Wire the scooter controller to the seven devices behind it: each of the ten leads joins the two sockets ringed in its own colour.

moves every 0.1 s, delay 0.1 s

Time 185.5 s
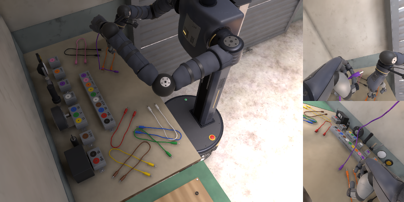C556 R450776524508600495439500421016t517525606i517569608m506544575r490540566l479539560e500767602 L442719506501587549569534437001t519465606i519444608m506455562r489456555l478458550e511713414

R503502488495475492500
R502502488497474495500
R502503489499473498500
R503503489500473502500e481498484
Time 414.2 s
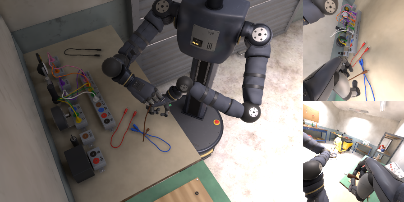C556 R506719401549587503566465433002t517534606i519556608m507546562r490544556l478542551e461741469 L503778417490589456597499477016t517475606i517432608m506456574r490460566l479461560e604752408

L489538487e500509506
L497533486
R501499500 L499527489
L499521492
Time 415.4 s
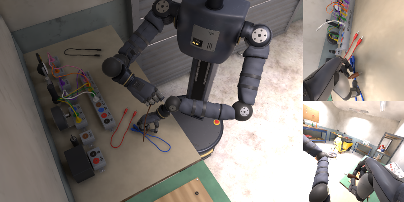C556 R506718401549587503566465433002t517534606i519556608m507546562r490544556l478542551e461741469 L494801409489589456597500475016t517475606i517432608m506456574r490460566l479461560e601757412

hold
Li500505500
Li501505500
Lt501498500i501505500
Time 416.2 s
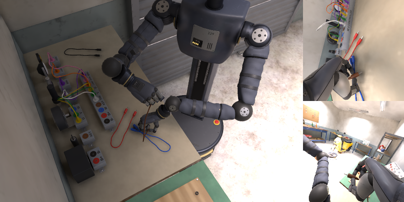C556 R506718401549587503566465433002t517534606i519556608m507546562r490544556l478542551e461741469 L494801409489589456597500475004t518468607i519442608m506456574r490460566l479461560e601757412

Lt501498498i501503498l500500499
Lt501496497i501506496m500500497r500500497l500500497
Lt501493495i502508494l501500497
Lm500500497r500500497
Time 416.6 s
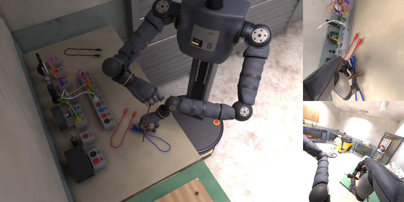C556 R506718401549587503566465433002t517534606i519556608m507546562r490544556l478542551e461741469 L494801409489589456597500475001t518466606i519444608m506456572r490460564l478461558e601757412

Lt501492497i502509496m500500497r500500497l501499498
Li501509496m500500497l501499498
Lm500500497r500500497l500500498
Lm500500497r500500497l500500498
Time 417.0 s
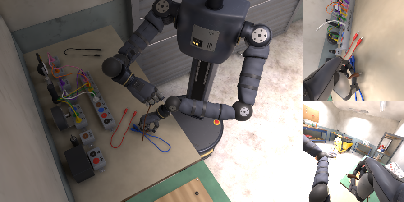C556 R506718401549587503566465433002t517534606i519556608m507546562r490544556l478542551e461741469 L494801409489589456597500475001t518466606i519444608m506456569r490460561l479460555e601757412

hold
Lm500500497r500499497l500499498
hold
L501492500
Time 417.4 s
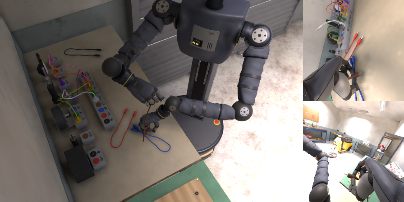C556 R506718401549587503566465433002t517534606i519556608m507546562r490544556l478542551e461741469 L494801409489589456597500475001t518466606i519444608m506456565r490459557l479459552e601757412

L503482499m500499498r500499499l500499499
L506465498498499500500
Rt500508496i502491495m500499501 L509450496496497501500
R498505502 L514443495495496502500r499499499l500500499
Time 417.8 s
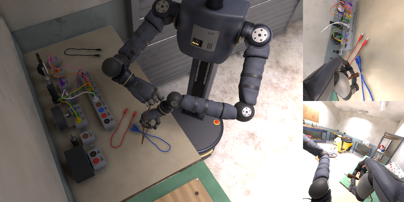C556 R506718400549587503566465433002t517534606i519556608m507546562r490544556l478542551e461741469 L496790408489588454597500476001t518466606i519444608m506455563r490458557l478458551e602755410

R495513506 L520444492494495501500
R492518508497502506500 L529450488493494501500
R492519509493506515500 L537457485492494501500e525480486
R493519509490508520500 L544466482492494500500e534480487
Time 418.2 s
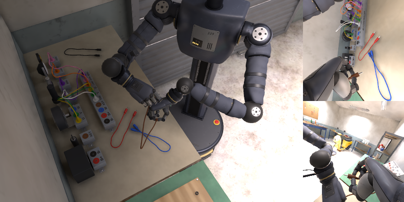C556 R502726403540592497566469432001t516534606i519556608m507545563r490544556l478542551e458745475 L509764402491582443599500485001t518466606i519444608m506455563r490457556l478458551e610744402

R494518509489508522500t501509496e491506518 L549473480492493500500e541485492
R495516508489507524500 L552478479492494501500
R495515508488507524500t502511494i502489493 L553481478493494500500
R495516508488506524500t502513493i502487492 L551483478493494500500
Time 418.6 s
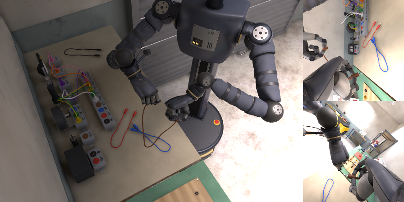C556 R498734406504597477567480429001t516534607i519556608m507545563r490544556l478542551e454747483 L532753393496574433600500494001t518466606i519444608m506455563r490457556l478458551e630738401

R495516508489505524500t502511494i502489493m500500499 L547484480494495500500
R495516508488504524500t502512494 L536487485496497500500
R495517508488504524500t502509496i500492495 L524491490498498499500
R494517507490503522500i495494497 L513495494499499499500
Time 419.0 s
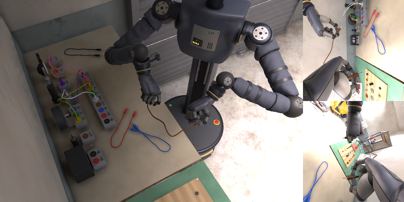C556 R495741409467586460567492427000t514535606i524554607m507545562r490544556l478542551e451748490 L548747386499570428600500499001t518466606i519444608m506455563r490457556l478458551e647733404

R493516507491502519500t504509495i496493496
R494513506493501515500t504508495 L500500499
R496510504495501510500
R498506502498501505500
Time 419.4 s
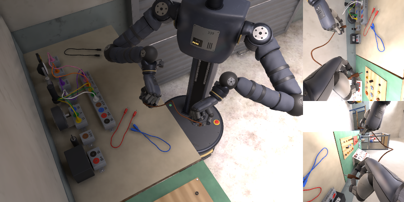C556 R492746411449572453567499426001t516534606i519556608m507545562r490544556l478542551e449750495 L549746385500570428600500499001t518466606i519444608m506455563r490457556l478458551e649733404

R500502501500500502500
hold
hold
R499500500
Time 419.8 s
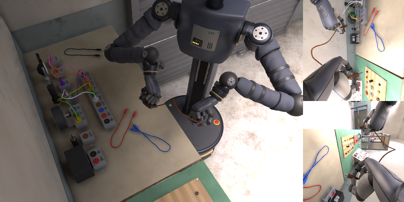C556 R491747411446570452567500426001t517534606i519556608m507545562r490544556l478542551e449751497 L549747385500570428600500500001t518466606i519444608m506455563r490457556l478458551e649733404

B500500494
B500500482
B500500466
L498500501 B500500452
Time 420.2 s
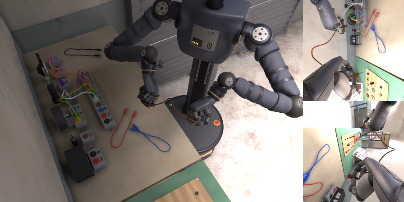C556 R486747416444570456563501422001t517534606i519556608m507545562r490544556l478542551e449751503 L543747386496570428600500494001t518466606i519444608m506455563r490457556l478458551e643733400

R498500502 B500500441
L498500501 B500500435
B500500432
B500500433
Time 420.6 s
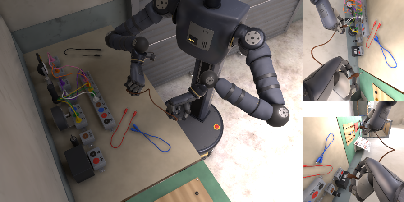C556 R468747435436570467546500411001t517534606i519556608m507545562r490544556l478542551e449751528 L518747395482570431597500475001t518466606i519444608m506455563r490457556l478458551e619733389

R500500500 B500500438
B500500447
B500500459
B500500473
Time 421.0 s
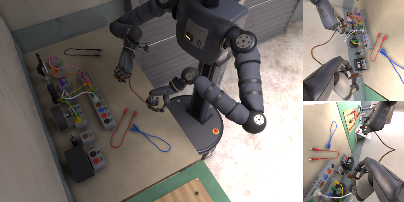C556 R457747452432570477532500405001t517534606i519556608m507545562r490544556l478542551e452751545 L500747405472570434592500460001t518466606i519444608m506455563r490457556l478458551e601733383

R502499499 L502500499 B500500489
R502499498
L502500499
hold
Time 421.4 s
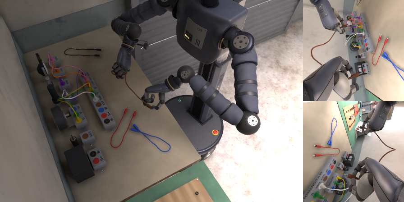C556 R455747455431570480529500404001t517534606i519556608m507545562r490544556l478542551e453751550 L497747407469570435590500457001t518466606i519444608m506455563r490457556l478458551e595733382

hold
hold
R493506498 L489504502
R485514494499500501500 L476509504499501501500
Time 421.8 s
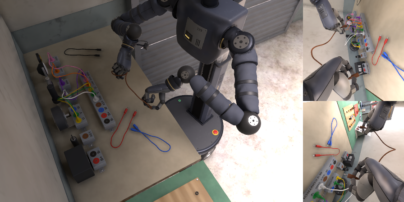C556 R455747455431570479529500404001t517534606i519556608m507545562r490544556l478542551e453751550 L496747407470570435590500457001t518466606i519444608m506455563r490457556l478458551e595733382

R473525490497502507500 L462516508494506503500
R463534487494504514500t501510495i502490494m500500501 L452522510489511506500
R460539485492505519500t502512494i503488493 L451530510487514508500
R462540485492505520500t502514492i503486491 L457537509486515510500
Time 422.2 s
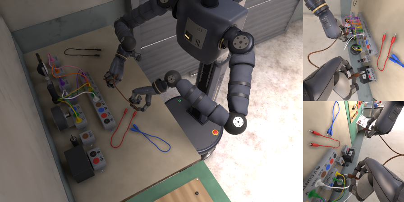C556 R439761449419555479524498403001t516534606i519556608m507545563r490544556l478542551e459758557 L475757411456558431584500445001t518466606i519444608m506455563r490457556l478458551e582741387

R469540488494503514500t503516491i504485490 L469547506487515511500
R477537491497501508500t503517490i504484489 L480552504488514511500
R486528494t503518489i504483488 L490543503491511508500
R494518497 L495529503495507505500
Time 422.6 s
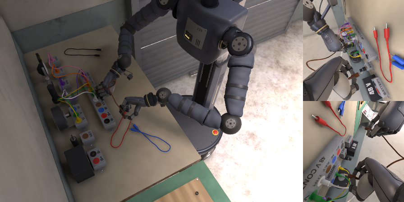C556 R428775445412542479521496402001t516534606i519556608m507545563r490544556l478542551e465763558 L465774413437540433573500431001t518466606i519444608m506455563r490457556l478458551e583751392

R497508500t503516491i504484490 L498514501
Rt502512494i503488493m500501499
Rt502508496i502491495
hold
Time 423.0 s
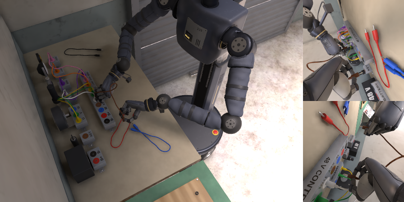C556 R427778445412542479521496402001t516534606i519556608m507546562r490544556l478542551e466765558 L464779413433536435570500429001t518466606i519444608m506455563r490457556l478458551e585756395

hold
L500500500
hold
R500504500499500500500
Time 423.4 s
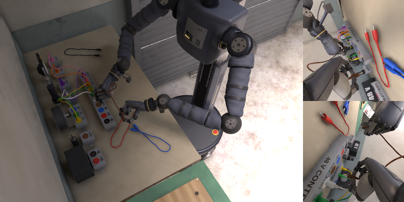C556 R427778445412542479521496402002t517534607i520556608m507546562r490544556l478542551e466765558 L464779413433536435570500429001t518466606i519444608m506455563r490457556l478458551e585756395

R500510500498500501500
R501513500498500502500
R500512500498500502500
R500512500498501501500
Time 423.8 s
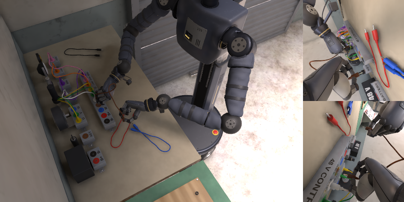C556 R427782445411540478522494403002t517534606i520556608m507546562r490544556l478542551e469767558 L464779413433536435570500429001t518466606i519444608m506455563r490457556l478458551e585756395

R500512500497501501500
R501511500498500501500
R501506500
R500504501
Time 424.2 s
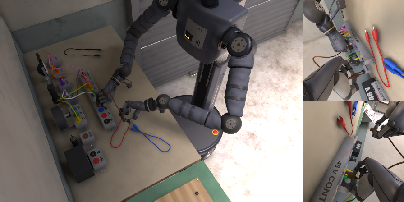C556 R427787445410538477521491403002t517534606i520556608m507546562r490544556l478542551e473771558 L464779413433536435570500429001t518466606i519444608m506455563r490457556l478458551e585756395

R499504501
R500504500t502509495m500499501
R500504499t502510495i501490495
R500504500i501491495
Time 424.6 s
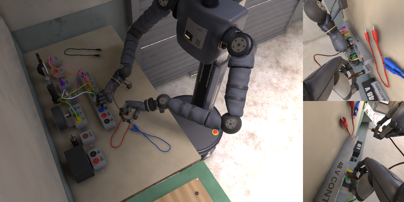C556 R427788445410537477521491403001t517534606i520556608m507545562r490544556l478542551e474771558 L464779413433536435570500429001t518466606i519444608m506455563r490457556l478458551e585756395

R500504501t502511494i501489494
R500503501t502513493i502488493
Rt503515492i503486491
Rt503517491i504485490
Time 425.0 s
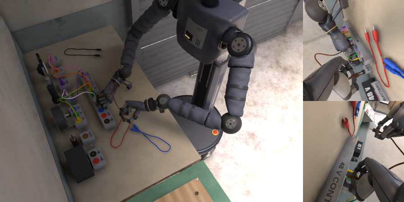C556 R427789445410537477521491403001t517534606i519556608m507545563r490544556l478542551e474772558 L464779413433536435570500429001t518466606i519444608m506455563r490457556l478458551e585756395

Rt503518490i504483489
Rt503521488i504481487r500499500
R500503500t505529479i506474478
R500504500t506530476i507473475
R500506501t506530476i507472475 Lt500493496i502509494
R499508502
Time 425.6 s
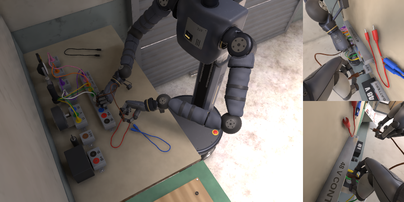C556 R427789445410537477521491403000t516536606i519556608m507545563r490543556l478542551e474772558 L464779413433536435570500429001t518466606i519444608m506455563r490457556l478458551e585756395

R500510503
R501512503
R500513502
R499513502
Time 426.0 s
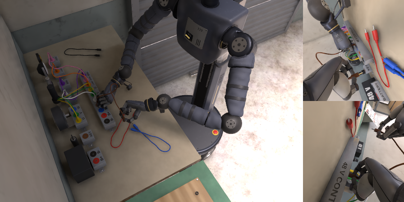C556 R427791446410537477521491403000t515538606i518558608m507545563r490543556l478542551e476772559 L464779413433536435570500429001t518466606i519444608m506455563r490457556l478458551e585756395

R498515502
R498517503
R498517503
R498516503t510526479
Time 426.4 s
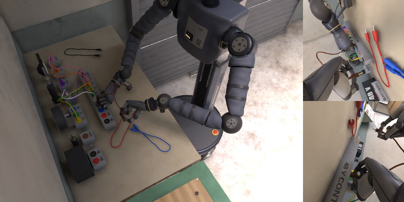C556 R426792446410536476521490403000t512539604i518559608m507545563r490543556l478542551e477773559 L464779413433536435570500429001t518466606i519444608m506455563r490457556l478458551e585756395

hold
hold
R500506500t507517489i505479487
R501499497t501503499i501495499
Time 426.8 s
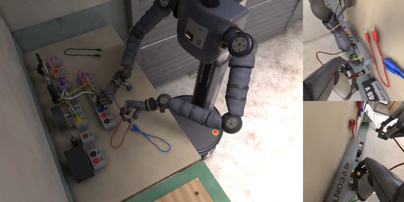C556 R427792446410537477521490403000t512539604i518559608m507545563r490543556l478542551e476773559 L464779413433536435570500429001t518466606i519444608m506455563r490457556l478458551e585756395

R501497497t500499499i500501500
R501497498t500499499i500503500
R503496499t499498499i499504499 L500495499
R507493500i499503500 L499488499
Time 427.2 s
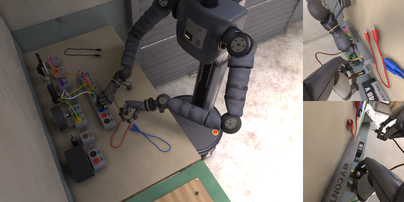C556 R427791445410538477521491403002t512535604i518561608m507545563r490543556l478542551e476773558 L463779413433536435570500428001t518466606i519444608m506455563r490457556l478458551e585755395

R513489503t499498499 L496479499e493486491
R518484505t501498500m500500501r500500501l500500501 L493470498500499500500e488481490
R523477506t503498502i500499500m500499505r500498504l501498503 L484460495500498500500e479477490
R527470507500500501500t504498502m500498507r500499504l501497504 L473455493500497500500e469475493
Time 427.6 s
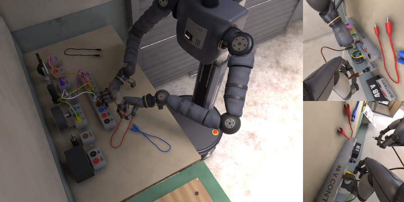C556 R435784447410537477521491403006t512533604i518563608m507544565r490542557l478542552e476772561 L459765412434536434571500430001t518466606i519444608m506455563r490457556l478458551e579747391

R526461511500498505500t504499502m500499507r500498506l500499503 L461463489500496500500e461477500
R521452515500497509500t503499501m500500506l500499502 L452475486501496500500e457481507
R509449521499496511500r500500504l500500502 L446489485501496500500t501491496i502509495e456488514
R496448525499495513500t501500500r500500502 L445502484500496501500e456493521
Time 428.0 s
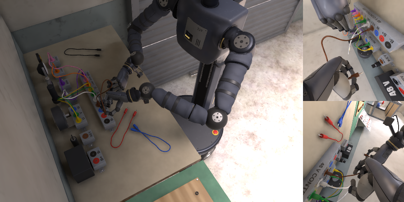C556 R444763454408527473526493404006t517532606i518562608m507543573r490540563l478539556e472768567 L439754405439536430575500434001t518466606i519444608m506455563r490457556l478458551e560739394

R485450525498495515500m500500501r500500502l500500502 L448517485500496501500
R476454521497494515500r500500502 L455530487500497501500
R462467509497494515500l500500502 L468539490500498501500
R450481496497494515500t501497500i500503499r500500501l501500502 L481541493500498500500
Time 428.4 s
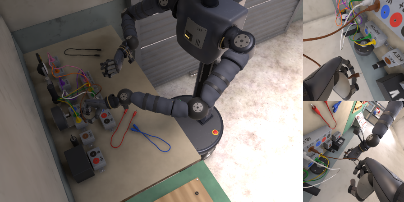C556 R435744462407507465535496406006t517532606i518562608m507543574r490540565l478539558e465756577 L421762400442536427578501438001t518466607i520444608m506455563r490457556l478458551e547739403

R447493488497495512500 L490535496
R451499485498496510500t500497500 L495527498
R465501488499497507500 L498518499
R479500493499498504500 L499510500
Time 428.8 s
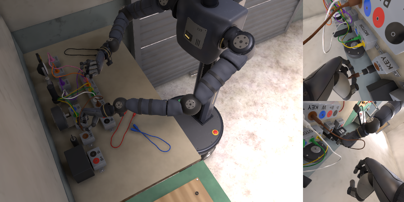C556 R412741456410489458542500409011t517528606i518565607m507543574r490540566l479539559e461753575 L417777398443536426579501439001t518466607i520444608m506455563r490457556l478458551e541746413

R491499498 L500505501
R498500500
L501500500
hold
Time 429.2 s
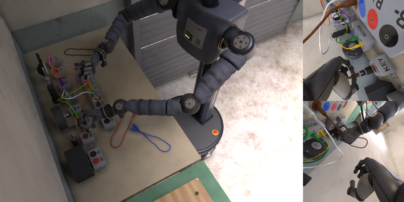C556 R409741455410487458543500410011t517528606i518565607m507543574r490540566l479539559e461753574 L416778398443536426579501439001t518466607i520444608m506455563r490457556l478458551e541746414

hold
hold
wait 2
L500505499500500501500
L500510499501500502500
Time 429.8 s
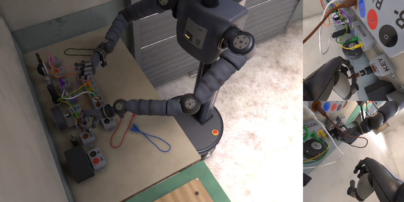C556 R409741455410487458543500410011t517528606i518565607m507543574r490540566l479539559e461753574 L416778398443536426579501439001t518466607i520444608m506455563r490457556l478458551e541747415

L500513500502500503500
L500513500502501503500
L500513499501501502500
L500512499501500502500
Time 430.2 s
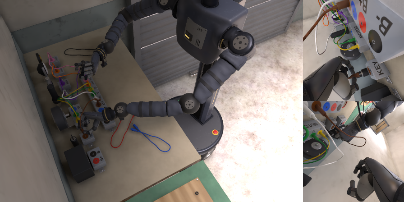C556 R409741455410487458543500410011t517528606i518565607m507543574r490540566l479539559e461753574 L416783398441536427579505439001t518466607i520444608m506455563r490457556l478458551e542751418

L501509501
L501506501
L500504500
L500504500
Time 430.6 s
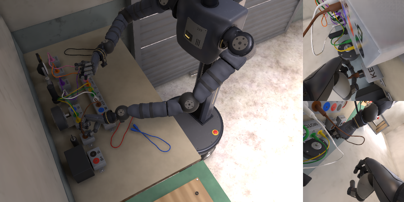C556 R409741455410487458543500410011t517528606i518565607m507543574r490540566l479539559e461753574 L416787398440535428579507439001t518466607i520444608m506455563r490457556l478458551e541754421

L500503500
L500503500
L501504500e500500499
L501504500e501499497
